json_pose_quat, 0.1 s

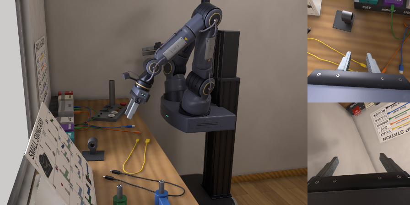R 209 -375 320, 98 -16 -14, 20 92 34, 110. L 429 333 141, 44 0 -90, 2 -100 0, 40. Base. Camera 645 1603 548, -24 -93 -27, -97 24 1
{"right": {"position": [0.209, -0.375, 0.320], "rotation": [0.653, 0.192, 0.731, 0.059], "gripper": 0.110}, "left": {"position": [0.429, 0.333, 0.141], "rotation": [0.001, -0.974, -0.008, -0.226], "gripper": 0.040}, "base": [0.000, 0.000, 0.000]}

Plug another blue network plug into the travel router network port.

{"left": {"position": [0.418, 0.337, 0.141]}}
